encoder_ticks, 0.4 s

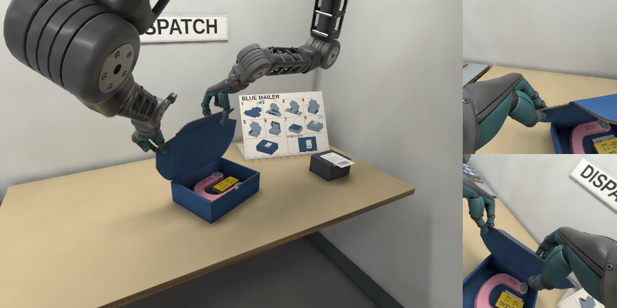R joints 9 27 -78 119 -30 -90 84, 292 -20 299, 14 -2 -99, 99 -8 14, 46, tips 15 17 124, 23 77 125, 6 78 126, -10 40 66. L joints 8 50 -58 105 9 -28 81, 384 136 221, -6 -48 -87, -100 -1 8, 0, tips 14 -38 124, 24 -48 125, 7 -53 125, -10 -43 56. Torso joints 686. Base. Camera -234 652 577, 51 -74 -43, -82 -57 0
2153,2357,1157,3406,1703,1026,2999,46,15,17,124,23,77,125,6,78,126,-10,40,66,2134,2616,1385,3241,2153,1724,2969,0,14,-38,124,24,-48,125,7,-53,125,-10,-43,56,686,0,0,2048

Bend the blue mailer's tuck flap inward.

2133,2343,1055,3271,1465,1060,3152,45,15,17,125,24,76,125,6,76,126,-10,40,66,2136,2617,1385,3241,2156,1724,2969,0,22,-73,105,20,-35,119,4,-37,115,-10,-43,56,686,0,0,2048
